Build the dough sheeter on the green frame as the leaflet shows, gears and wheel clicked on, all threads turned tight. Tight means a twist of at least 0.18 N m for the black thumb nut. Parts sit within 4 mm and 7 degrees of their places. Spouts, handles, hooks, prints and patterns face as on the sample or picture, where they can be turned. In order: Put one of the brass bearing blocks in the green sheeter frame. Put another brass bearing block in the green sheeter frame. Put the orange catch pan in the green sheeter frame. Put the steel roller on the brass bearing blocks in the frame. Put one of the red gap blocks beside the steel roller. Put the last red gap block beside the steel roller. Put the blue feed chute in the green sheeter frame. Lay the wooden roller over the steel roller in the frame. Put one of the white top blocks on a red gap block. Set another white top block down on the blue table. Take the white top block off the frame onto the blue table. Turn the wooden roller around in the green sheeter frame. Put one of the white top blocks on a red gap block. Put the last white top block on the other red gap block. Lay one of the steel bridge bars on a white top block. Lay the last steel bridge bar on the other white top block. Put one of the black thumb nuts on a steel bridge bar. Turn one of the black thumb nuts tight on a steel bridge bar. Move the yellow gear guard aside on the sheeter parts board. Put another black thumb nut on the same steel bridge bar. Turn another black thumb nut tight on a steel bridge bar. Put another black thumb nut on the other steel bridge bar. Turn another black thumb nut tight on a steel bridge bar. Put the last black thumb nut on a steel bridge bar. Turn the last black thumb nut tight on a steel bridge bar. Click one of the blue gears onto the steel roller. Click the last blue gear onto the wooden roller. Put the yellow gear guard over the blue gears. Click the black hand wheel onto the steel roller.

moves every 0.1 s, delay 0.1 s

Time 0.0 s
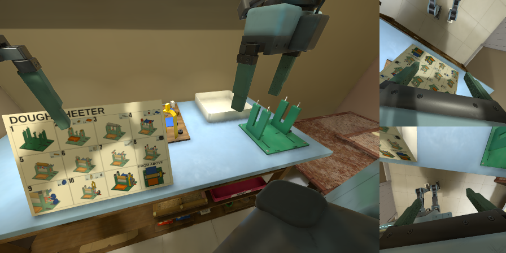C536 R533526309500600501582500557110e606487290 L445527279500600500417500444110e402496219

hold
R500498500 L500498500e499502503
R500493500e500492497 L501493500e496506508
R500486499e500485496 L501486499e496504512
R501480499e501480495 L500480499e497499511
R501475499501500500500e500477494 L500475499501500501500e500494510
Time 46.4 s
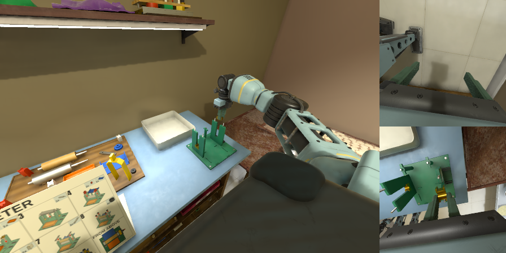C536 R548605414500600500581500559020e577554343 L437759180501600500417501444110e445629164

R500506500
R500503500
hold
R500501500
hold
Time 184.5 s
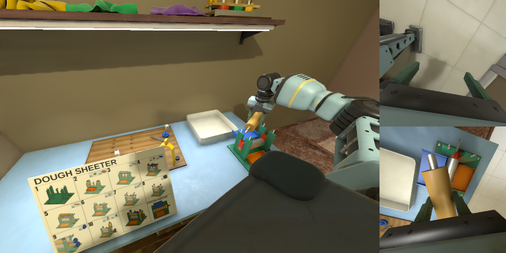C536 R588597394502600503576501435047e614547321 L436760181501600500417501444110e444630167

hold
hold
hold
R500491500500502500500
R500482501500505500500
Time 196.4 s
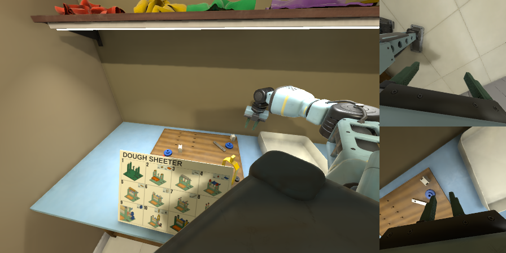C536 R590615405498599511590506456031e611551324 L436760181501600500417501444110e445630167

R486519520503482498500
R485519520503482498500
R486519519503483498500
R487520518504483498500
R487520518504482498500
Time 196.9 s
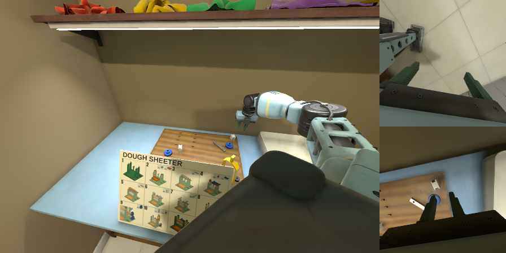C536 R582626416498599516599504488031e600554333 L436760181501600500417501444110e445630167

R489520516503484498500
R491518512503486498500
R494514507502490498500
R498510504502494499500
R499506502501497499500
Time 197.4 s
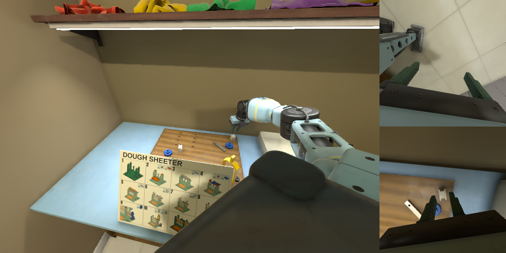C536 R577635422497598520599501514031e589560338 L436760181501600500417501444110e445630166

R500504500
R500503500
hold
hold
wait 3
R500500499
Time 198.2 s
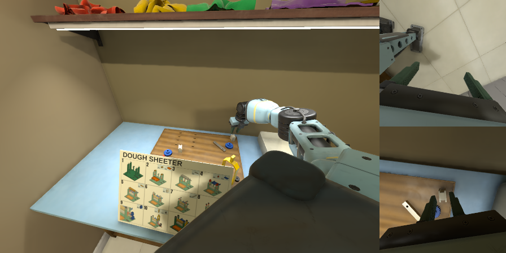C536 R577637423497598521599500516031e588562338 L436760181501600500417501444110e445630167

hold
R501500500
hold
hold
R498506499500504501500
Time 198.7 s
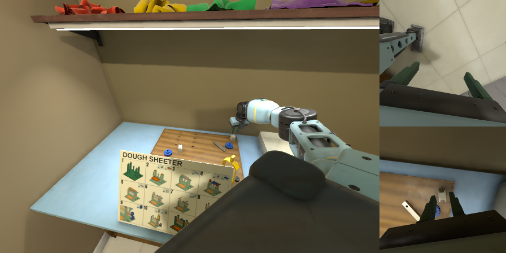C536 R578637422497598521599500515031e589562338 L436760181501600500417501444110e445630166

R498513498500509501500
R499517499500509500500
R500518500500507500500
R500515500
R500509500
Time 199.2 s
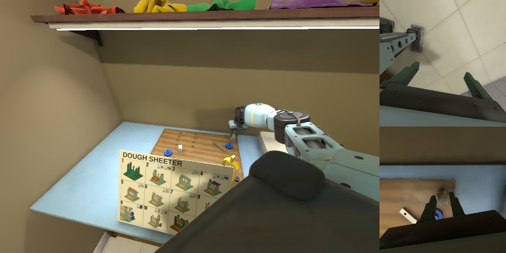C536 R577645422499598520600500503031e586565338 L436760181501600500417501444110e445630166

R500504500
hold
R500500500
R501500500500500500483
hold
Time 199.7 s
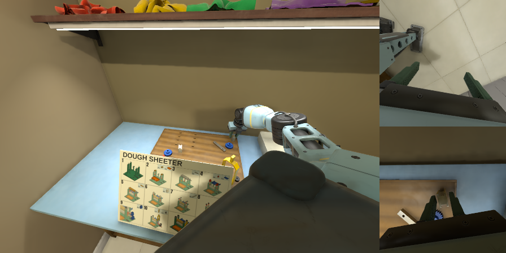C536 R577646422499598521600501503031e585566338 L436760181501600500417501444110e445630166

R500500500
hold
hold
R500500500500500500493
R500500500500500500504
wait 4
R500493500500499500500e503492500
R501484499500497500500
R505472497500494500500
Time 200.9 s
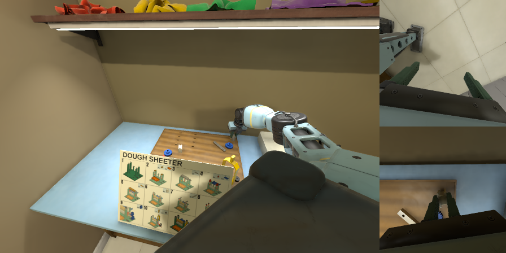C536 R577645422499598521600501503019e585565338 L436760181501600500417501444110e445630166

R509463495499490500500
R513457494499487500500
R515456493499486500500
R516455492500486499500
R517455492500485499500
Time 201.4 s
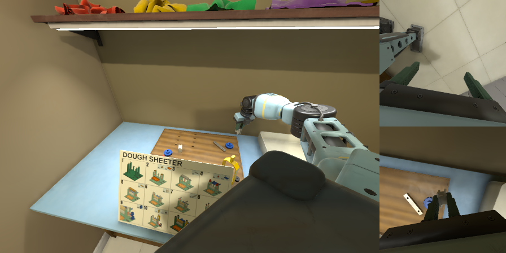C536 R582625419495598520597500523019e597556334 L436760181501600500417501444110e445630166

R518454492500485500500
R517456492500486500500
R516459493500487500500
R514463494500489500500
R511472495500492500500
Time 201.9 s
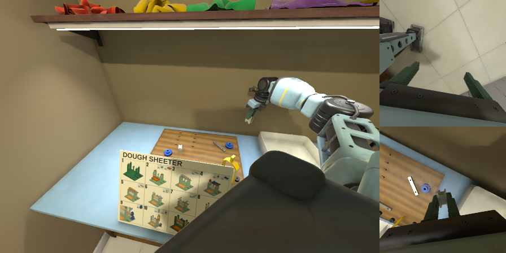C536 R592601415490598518588500548019e606549328 L436760181501600500417501444110e445630166

R507483497500494500500
R503493499
hold
R500500500
hold
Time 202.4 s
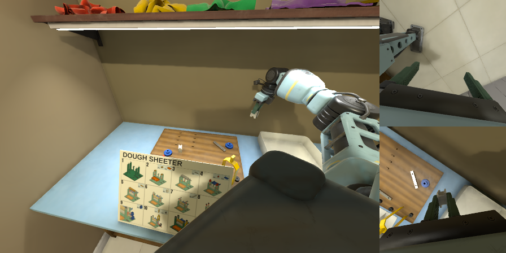C536 R595592413489598518583500556019e607547327 L436760181501600500417501444110e445630166

B500500499
B500501494
B500502484
B501503472
B502504461
B502506451
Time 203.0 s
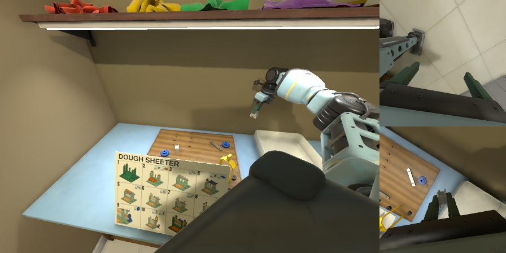C536 R595592413489598518583500556019e607547327 L436760181501600500417501444110e445630166

B502507443
B502507436
B502508430
B503508425
B503509423
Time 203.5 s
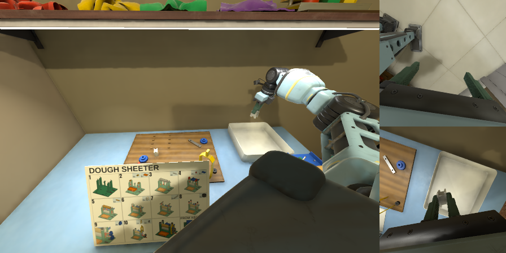C536 R595592413488598518583500556019e607547327 L436760181501600500417501444110e445630166

B503509423
B503509424
B503508427
B503507432
B502507439
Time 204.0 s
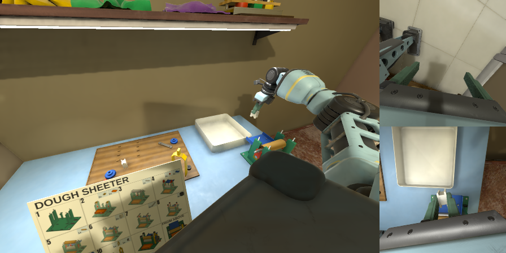C536 R595592413488598518583500556019e607547327 L436760181501600500417501444110e445630167

B502506447
B501505456
B501504466
B501503476
B501501488
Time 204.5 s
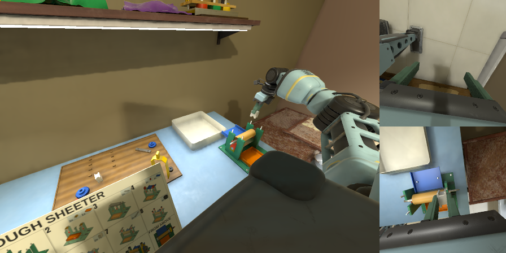C536 R595592413488598518583500556019e607547327 L436760181501600500417501444110e445630167

hold
hold
hold
hold
R500507499
